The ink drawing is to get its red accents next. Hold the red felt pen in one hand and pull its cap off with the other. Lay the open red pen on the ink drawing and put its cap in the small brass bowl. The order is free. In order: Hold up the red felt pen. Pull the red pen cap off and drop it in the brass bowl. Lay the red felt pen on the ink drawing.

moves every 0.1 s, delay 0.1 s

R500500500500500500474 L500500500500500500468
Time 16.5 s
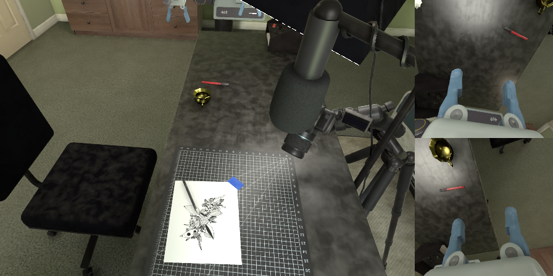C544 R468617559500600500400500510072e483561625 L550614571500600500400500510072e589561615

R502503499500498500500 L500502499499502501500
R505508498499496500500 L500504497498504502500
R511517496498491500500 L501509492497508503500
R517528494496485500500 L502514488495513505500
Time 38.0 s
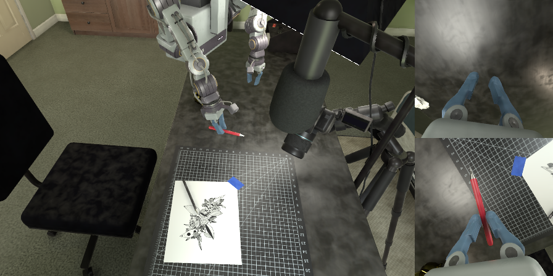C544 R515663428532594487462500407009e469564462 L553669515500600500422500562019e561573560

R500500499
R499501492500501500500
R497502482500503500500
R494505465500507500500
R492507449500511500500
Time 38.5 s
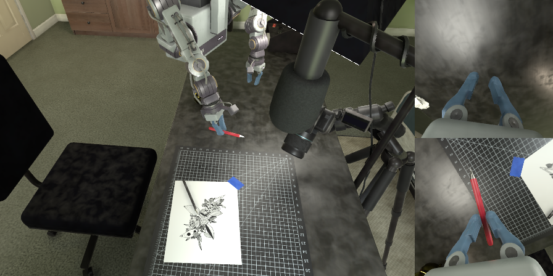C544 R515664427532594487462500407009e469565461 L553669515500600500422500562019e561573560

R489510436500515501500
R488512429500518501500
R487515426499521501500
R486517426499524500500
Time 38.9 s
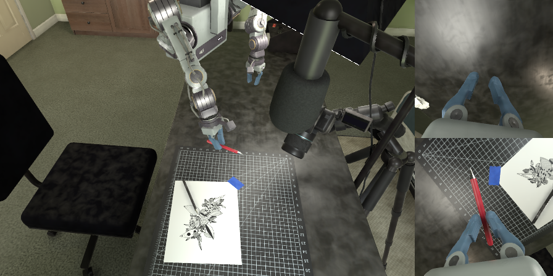C544 R512666408529594484450501414009e470572454 L553669515500600500422500562019e561573560

R487520430499525500500
R488522436499526500500
R489524444499527501500
R491527452499527501500
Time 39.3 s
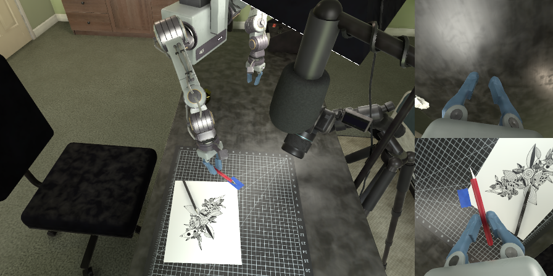C544 R508672386524595478429501429009e474585446 L553669515500600500422500562019e561573560

R492532460499526501500
R494537467500523500500
R495535477500517500500
R497529486
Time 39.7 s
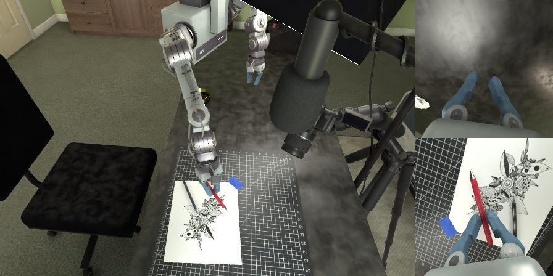C544 R506682372515595472413500451009e480600440 L553669515500600500422500562019e561573560

R498520493
R499512497
hold
hold
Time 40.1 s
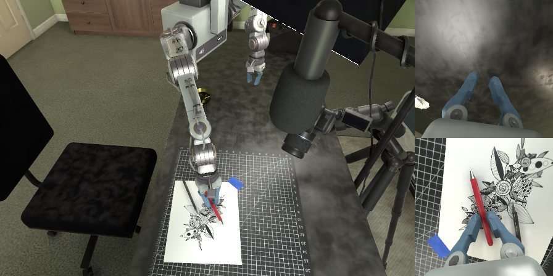C544 R505689369513595471409500459009e482609439 L553669515500600500422500562019e561573560

hold
R500501500
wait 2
R500500500500500500531 L500500500500500500531
hold
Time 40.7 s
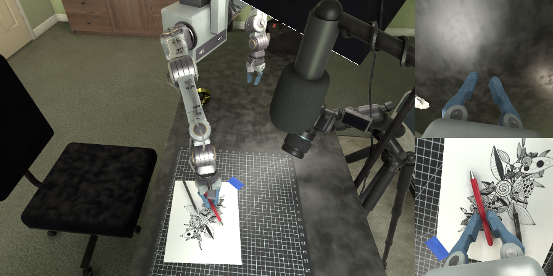C544 R505690369513595471409500459009e482610439 L553669515500600500422500562019e561573560

hold
hold
hold
hold
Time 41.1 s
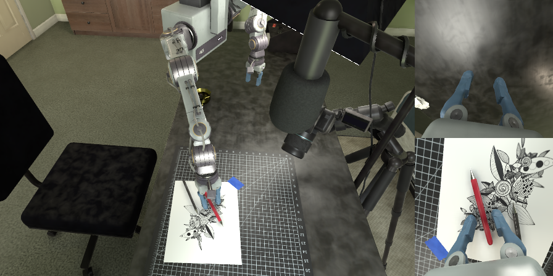C544 R505690369513595471409500459031e482610439 L553669515500600500422500562042e561573560

hold
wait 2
R500499501
R500496502
R498485505
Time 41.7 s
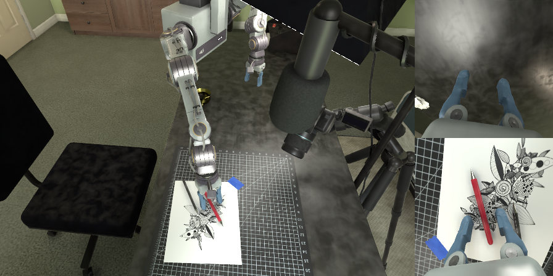C544 R505690369513595471409500459040e482609439 L553669515500600500422500562050e561573560

R497473508
R495461511
R493453514500500500500
R492450516
